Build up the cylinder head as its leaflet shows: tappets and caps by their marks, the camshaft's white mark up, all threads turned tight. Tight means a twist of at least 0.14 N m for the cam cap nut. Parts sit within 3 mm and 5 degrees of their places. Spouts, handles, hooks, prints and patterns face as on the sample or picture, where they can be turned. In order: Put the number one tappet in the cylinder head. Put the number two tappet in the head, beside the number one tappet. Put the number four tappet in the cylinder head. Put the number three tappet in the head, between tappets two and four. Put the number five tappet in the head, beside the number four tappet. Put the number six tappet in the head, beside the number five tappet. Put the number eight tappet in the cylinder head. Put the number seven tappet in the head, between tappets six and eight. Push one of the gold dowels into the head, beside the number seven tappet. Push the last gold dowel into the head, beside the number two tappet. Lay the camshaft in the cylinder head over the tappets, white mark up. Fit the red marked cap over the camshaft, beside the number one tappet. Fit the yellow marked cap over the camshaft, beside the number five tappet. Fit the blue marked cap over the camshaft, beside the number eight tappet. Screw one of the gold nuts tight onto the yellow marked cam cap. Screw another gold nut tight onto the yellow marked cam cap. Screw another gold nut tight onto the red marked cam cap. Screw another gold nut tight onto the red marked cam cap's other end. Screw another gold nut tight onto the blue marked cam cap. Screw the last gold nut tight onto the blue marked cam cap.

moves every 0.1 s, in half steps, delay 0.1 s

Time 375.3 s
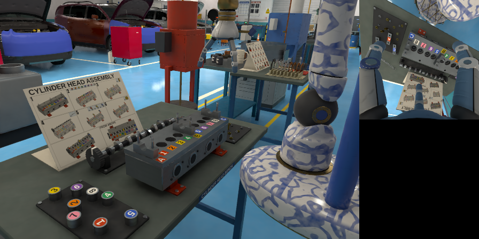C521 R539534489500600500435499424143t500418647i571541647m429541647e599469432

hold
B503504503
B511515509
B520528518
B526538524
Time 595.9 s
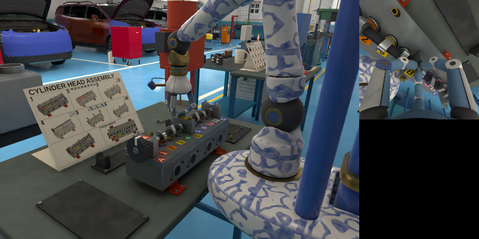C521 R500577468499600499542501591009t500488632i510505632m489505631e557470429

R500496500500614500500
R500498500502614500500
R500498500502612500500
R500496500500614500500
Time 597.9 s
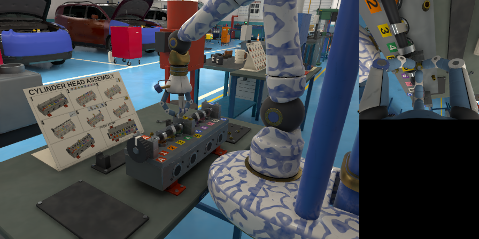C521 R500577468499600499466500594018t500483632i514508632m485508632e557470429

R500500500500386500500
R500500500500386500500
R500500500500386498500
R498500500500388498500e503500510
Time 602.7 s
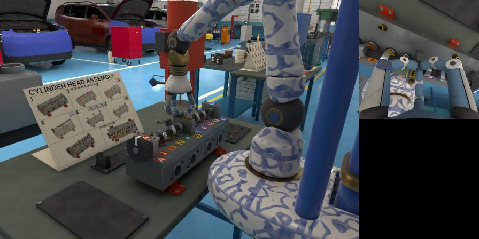C521 R500577468500600499576501566008t500488632i510506631m490506632e557470429

R500500500502614500500
R500498500500614502500
R500498500500608502500t500505497i493498496m506494495
R500500500500576500500t500502499i498499499m502498499
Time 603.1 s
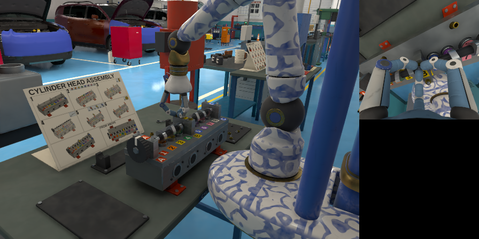C521 R500577468499600499599501488008t500488632i510506631m489506632e557470428

R500500500t500499500i501500500m500501500
R500500500500470500500t500498500m499501500
R500500500500418500500t500498500i502501500m498501500
R500500500500392500500t500498500i503501500m497501500
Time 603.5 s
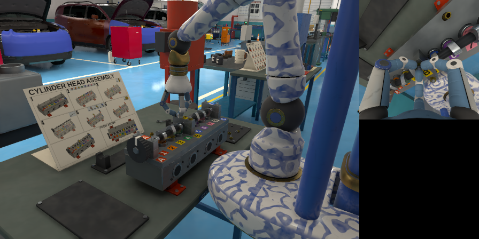C521 R500577468499600500599500483011t500486632i511506631m489507632e557470428

R500500500500386500500t500498500i503501500
R500500500500386500500i502501500
R500500500500388500500t500499500m499501500
R500500502500388500500t500499500i501501501
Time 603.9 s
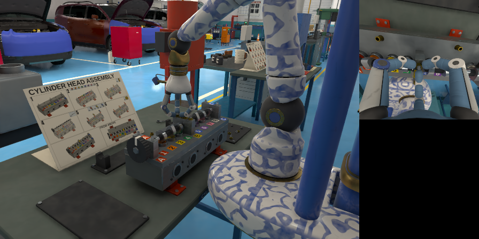C521 R500577468499600499579501561016t500484632i514507631m486508632e557470429

R500500502500386500500
R500500500500388500500m499500501
R500500500500386500500
R500498500500388500500
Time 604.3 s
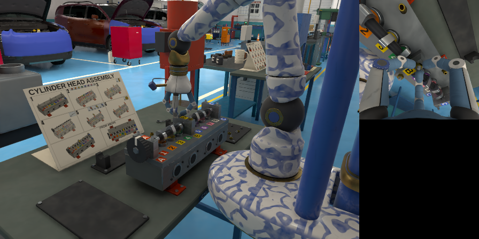C521 R500577468499600499509501600018t500483632i515508632m485508632e557470429

R500498500500388498500
R500500500500388498500
R500500500500388500500
R500500500500388500500
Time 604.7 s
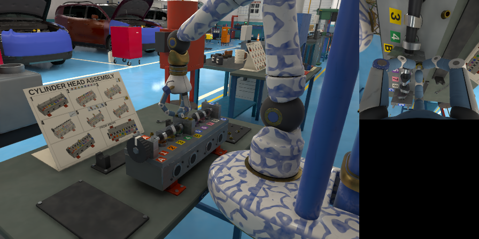C521 R500577468500600499433501574018t500483632i515508632m485508633e557470429

R502500500500386500500
R500500500500386498500e505500509
R500500500500388498500
R500500502500388500500
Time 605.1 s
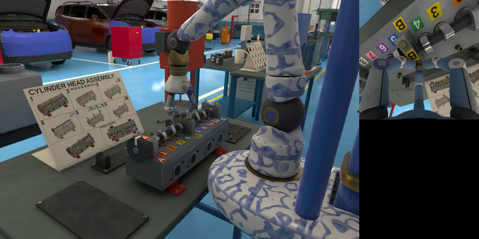C521 R500577468500600499400500499018t500483632i515508632m485508633e558470430

R500500498500388500500
R500500500500388500500
R500500500500394498500t500502501i498499501m503499500
R500500500500426498500t500505501i496498501m505498500
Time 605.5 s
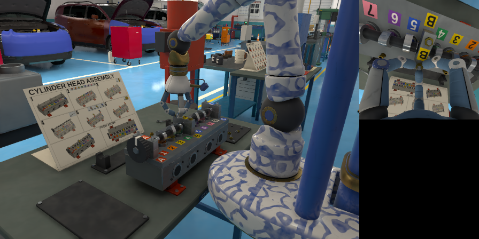C521 R500577468500600500432500427018t500483632i515508632m485508633e558470431

R500500500500462500500i496498500m505498500
R500500500500486500500t500505500i495497500m505497500
Rt500501499i497498498m503498498
Rt500504496i493496494m507496494
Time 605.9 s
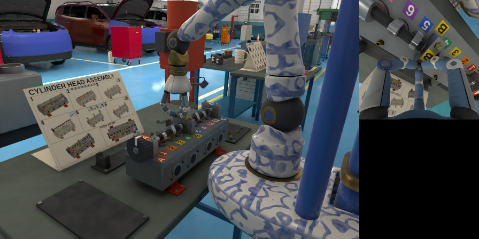C521 R500577468500600500454500411011t500487634i512507634m488506634e558470431

Rt500507494i489494491m511494491
hold
hold
R500498500500516500500t500512491i483491485m517490485
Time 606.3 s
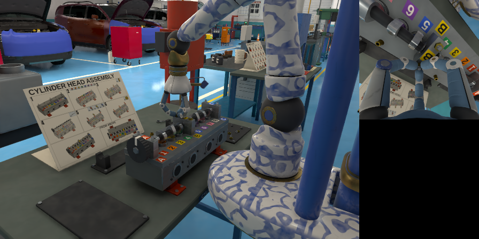C521 R500577468500600500454500411009t500488632i511506632m489507632e558470431

R500498500500534500500t500519484i475486474m525485473
R502498500500556502500t500520482i472486470m526483469
R502498500500574502500
R500498500500588500500
